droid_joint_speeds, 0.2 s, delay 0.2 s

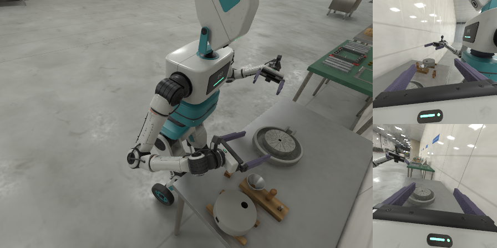R joints -8 35 17 128 -74 60 -53, 417 -162 1039, 47 88 -7, 88 -47 7, 128. L joints -8 41 37 109 -45 98 -50, 321 277 1058, 12 -99 -7, -98 -13 17, 128. Torso joints 335. Base. Camera 435 -739 1599, -36 62 -69, 82 57 8

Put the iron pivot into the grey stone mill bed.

[0.71, -0.04, -0.56, -0.87, -0.07, 0.11, -0.28, 0.29, 0.00, 0.00, 0.00, 0.00, 0.00, 0.00, 0.00, 0.00, 0.000, 0.000, 0.000, 0.00]
